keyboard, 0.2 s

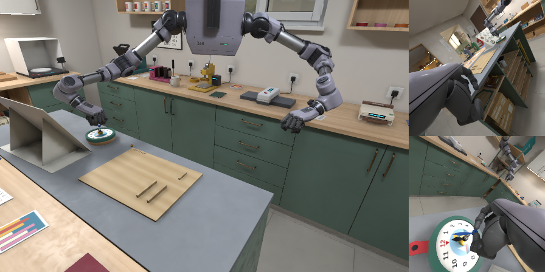R -519 489 1042, 11 99 0, 99 -11 4, 1, tips 15 34 109, 22 55 110, 5 45 64, -12 43 57, -28 40 52. L 377 430 886, -32 94 -9, 91 34 26, 10, tips 15 -29 108, 22 -64 109, 5 -44 74, -11 -40 66, -27 -38 59. Base. Camera 1453, 1 46 89, 100 -2 0

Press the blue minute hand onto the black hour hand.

R> a3 r1 w3 q2 x1 middle 0 -1 1 ring 0 0 1 little 0 -1 2
